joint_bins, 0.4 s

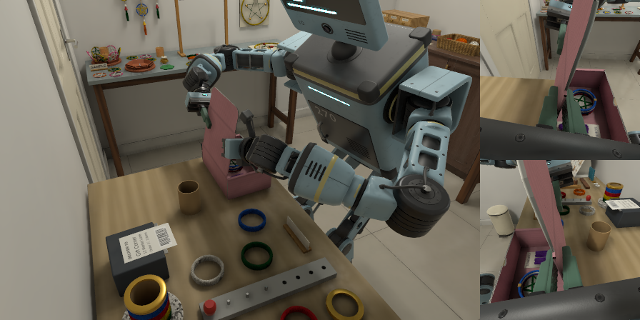R joints 107 70 -74 116 136 -40 110, 497 -171 163, 20 91 -37, 97 -13 21, 9. L joints 110 35 -76 100 125 -41 118, 515 -35 166, -5 -93 -36, -96 14 -22, 8. Torso joints 310. Base. Camera 901 623 626, -45 -70 -56, -84 54 0

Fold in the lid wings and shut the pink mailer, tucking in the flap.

109 146 132 160 107 167 88 1 118 144 124 164 89 164 109 0 128 128 128 128
